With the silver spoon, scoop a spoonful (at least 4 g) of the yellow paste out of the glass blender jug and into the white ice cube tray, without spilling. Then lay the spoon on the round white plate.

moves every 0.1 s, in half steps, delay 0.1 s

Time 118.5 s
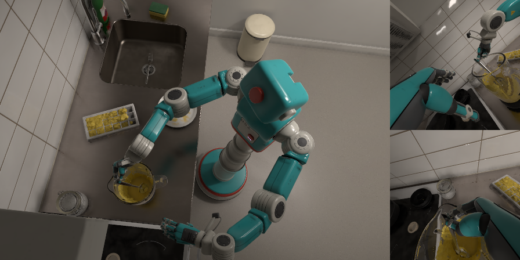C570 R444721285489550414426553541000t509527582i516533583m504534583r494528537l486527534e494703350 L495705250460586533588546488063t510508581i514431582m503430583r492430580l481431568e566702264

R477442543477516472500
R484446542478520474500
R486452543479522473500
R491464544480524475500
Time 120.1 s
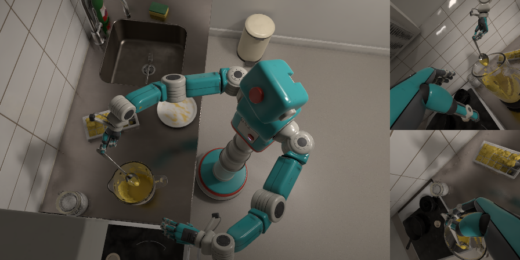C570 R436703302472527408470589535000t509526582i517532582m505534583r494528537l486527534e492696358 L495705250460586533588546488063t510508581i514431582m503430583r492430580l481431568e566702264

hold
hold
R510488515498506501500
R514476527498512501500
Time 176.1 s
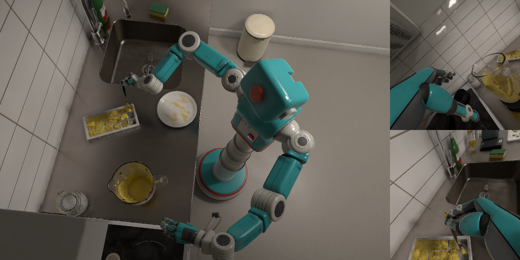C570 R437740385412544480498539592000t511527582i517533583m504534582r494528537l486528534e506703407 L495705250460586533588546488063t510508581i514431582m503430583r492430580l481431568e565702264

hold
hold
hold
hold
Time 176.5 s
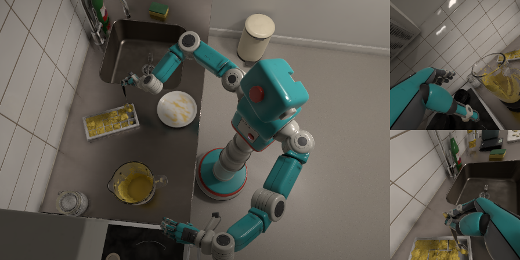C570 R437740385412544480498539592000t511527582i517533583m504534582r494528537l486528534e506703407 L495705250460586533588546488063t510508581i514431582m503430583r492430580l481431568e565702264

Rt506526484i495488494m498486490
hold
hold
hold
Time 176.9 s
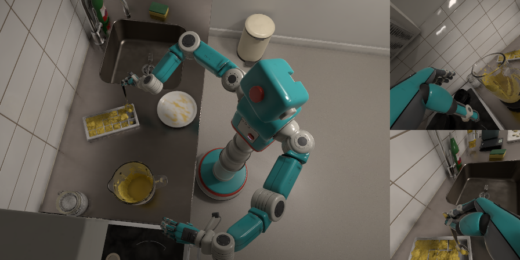C570 R437740385412544480498539592000t510527582i516533583m504534582r494528537l486528534e506703407 L495705250460586533588546488063t510508581i514431582m503430583r492430580l481431568e565702264

hold
hold
hold
hold
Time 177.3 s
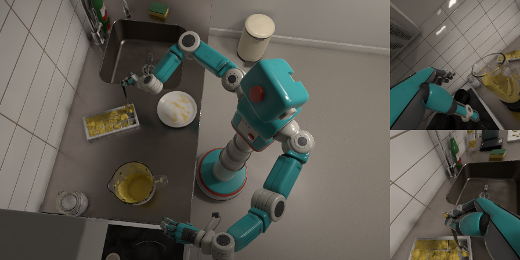C570 R437740385412544480498539592000t510527582i516533583m504534582r494528537l486528534e506703407 L495705250460586533588546488063t510508581i514431582m503430583r492430580l481431568e565702264

hold
hold
hold
R504492494503500503500
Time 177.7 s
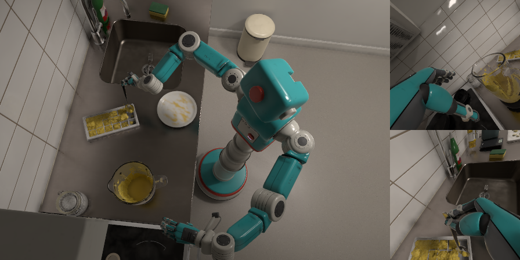C570 R437740385412544480498539592000t510527582i516533583m504534582r494528537l486528534e506703407 L495705250460586533588546488063t510508581i514431582m503430583r492430580l481431568e565702264

R504484488509500507500
R505476483511500507500
R505466485511500502500t505527484m498487492
R505452492
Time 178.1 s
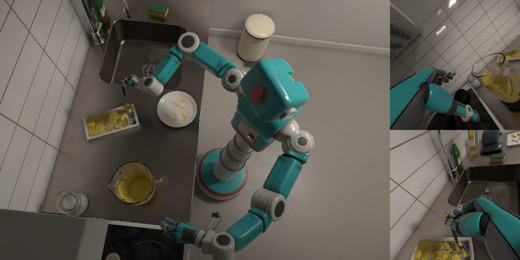C570 R437736382411542483497533594000t510527582i516533583m504534582r494528537l486528534e505703406 L495705250460586533588546488063t510508581i514431582m503430583r492430580l481431568e565702264

R505450496
R504500499
R504548500
R504512500
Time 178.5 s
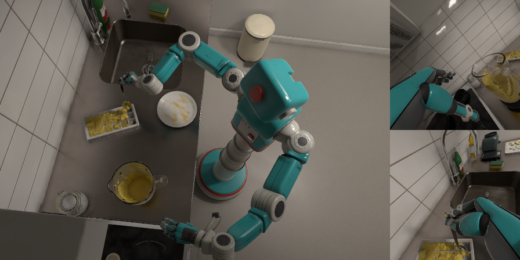C570 R437733381411543483497531595000t509527582i516533583m505534582r494528537l486528534e505704405 L495705250460586533588546488063t510508581i514431582m503430583r492430580l481431568e565702264

R504456500
R504486500
R504546500
R504550499
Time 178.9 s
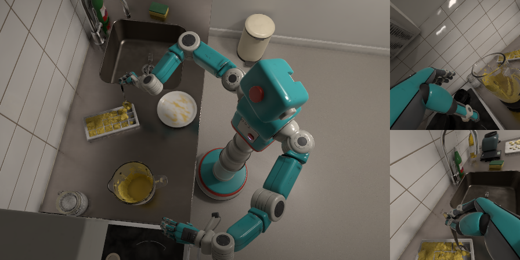C570 R437733382411543483497531595000t509527582i516533583m505534582r494528537l486528534e505704405 L495705250460586533588546488063t510508581i514431582m503430583r492430580l481431568e565702264

hold
hold
hold
hold
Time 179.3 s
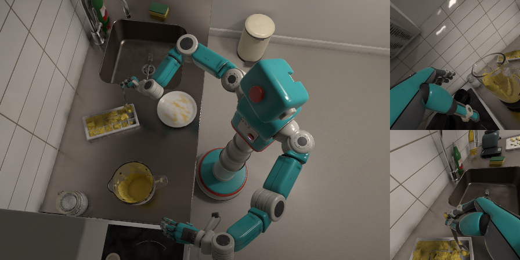C570 R437738381411543483497531595000t509527582i516533583m505534582r494528537l486528534e504705405 L495705250460586533588546488063t510508581i514431582m503430583r492430580l481431568e565702264

R503498501
hold
hold
hold
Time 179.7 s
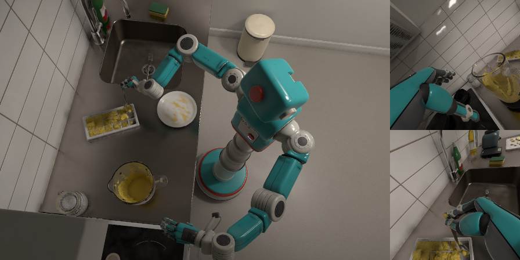C570 R437738382411543483497531595000t509527582i516533583m505534582r494528537l486528534e504705405 L495705250460586533588546488063t510508581i514431582m503430583r492430580l481431568e565702264

R507482491505500502500
R510464481508502505500
R509444484506502504500
R506442493503500501500
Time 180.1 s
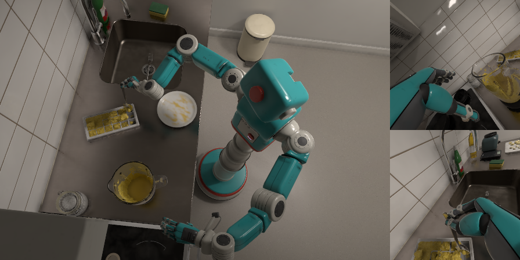C570 R438733379410541486497528596000t509527582i516533583m505534582r494528537l486528534e504704404 L495705250460586533588546488063t510508581i514431582m503430583r492430580l481431568e565702264

R504500500
R503552501
R503512501
R504452500t507526484i496489495m498486491
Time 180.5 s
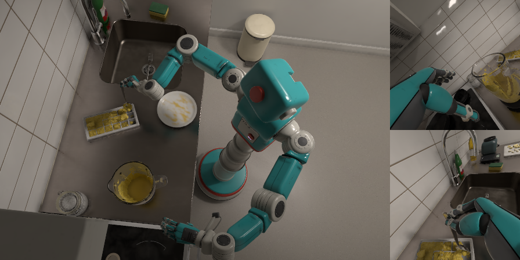C570 R438734379410541486497527596000t509527582i516533583m505534582r494528537l486528534e504705404 L495705250460586533588546488063t510508581i514431582m503430583r492430580l481431568e565702264

R506486500
R504552499
R502554499
hold
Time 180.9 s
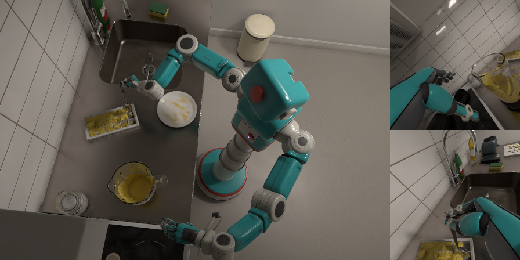C570 R438736379410542486497527596000t511527582i518533583m504534582r494528537l486528534e503706403 L495705250460586533588546488063t510508581i514431582m503430583r492430580l481431568e565702264

R504502500
Ri494488494
hold
hold
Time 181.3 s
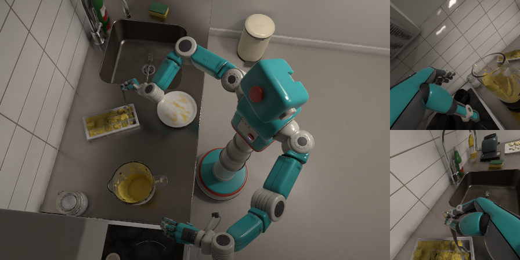C570 R438738379410541486497527596000t511527582i518533583m504534582r494528537l486528534e503706403 L495705250460586533588546488063t510508581i514431582m503430583r492430580l481431568e565702264

hold
R504498500
hold
hold
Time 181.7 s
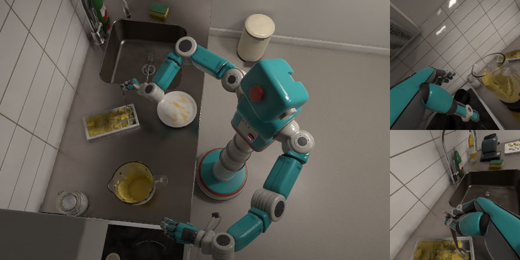C570 R438738379410542486497527596000t510527582i517533583m504534582r494528537l486528534e503706403 L495705250460586533588546488063t510508581i514431582m503430583r492430580l481431568e565702264

hold
hold
R512482508490500497500
R522468520481500494500
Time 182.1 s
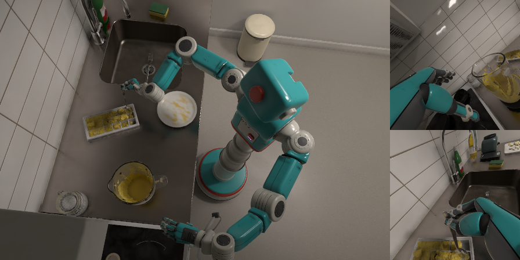C570 R438737379410542486497527596000t510527582i517533583m504534582r494528537l486528534e503706403 L495705250460586533588546488063t510508581i514431582m503430583r492430580l481431568e565702264

R536470529473498495500
R547480536468498495500
R556498537466498494500e551464541
R563514536464498494500e559470538
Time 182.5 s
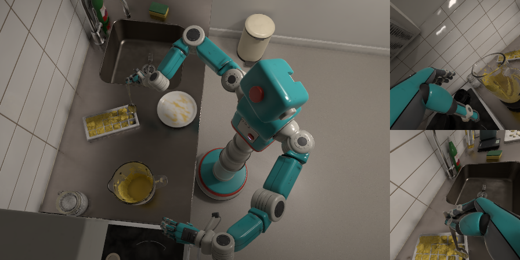C570 R446732385412541476498547588000t510527582i517533583m504534582r494528537l486528534e514696414 L495705250460586533588546488063t510508581i514431582m503430583r492430580l481431568e565702264

R566524535463500497500
R568526534464500496500
R566528533464500494500
R561532533464500494500
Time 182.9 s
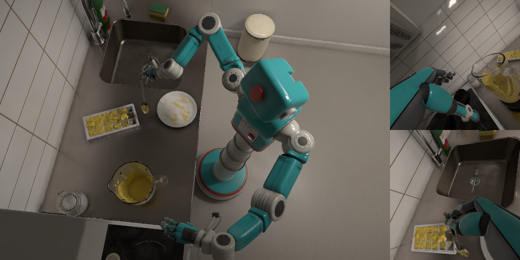C570 R458737392413537466499567575000t510527582i517533583m504534582r494528537l486528534e525691419 L495705250460586533588546488063t510508581i514431582m503430583r492430580l481431568e565702264

R556544530463500492500
R551558528464502490500
R548566527465502487500e529528510
R546570526465502487500e529540510
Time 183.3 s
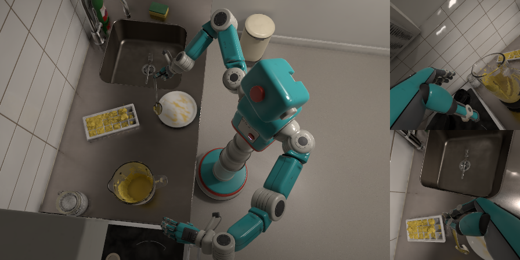C570 R471748399415531457505586551000t510527582i517533583m504534582r494528537l486528534e538691423 L495705250460586533588546488063t510508581i514431582m503430583r492430580l481431568e565701264

R543568524468502488500e524538508
R540562521471502490500
R530550517477502489500
R517540511481500490500
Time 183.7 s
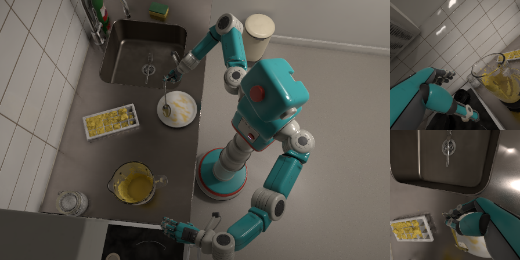C570 R479762404417527451513595530000t510527582i516533583m504535582r494528537l486528534e541698424 L495705251460586533588546488063t510508581i514431582m503430583r492430580l481431568e565701264

R508536510485500488500
R503536509487498488500
R503534509489498487500
R503534508490498489500
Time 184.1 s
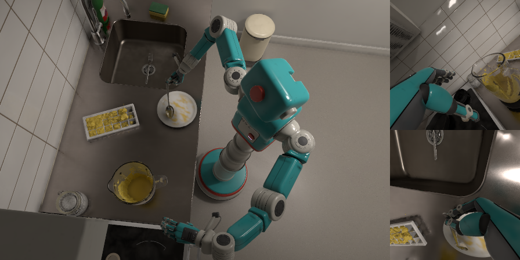C570 R480769405419528448520596521000t510527582i516533583m504535582r494528537l486528534e535698423 L495705250460586533588546488063t510508581i514431582m503430583r492430580l481431568e565701264

R503534508490498489500
R503534508490498489500
R504530505490500491500e452516479
R501522504e456512478
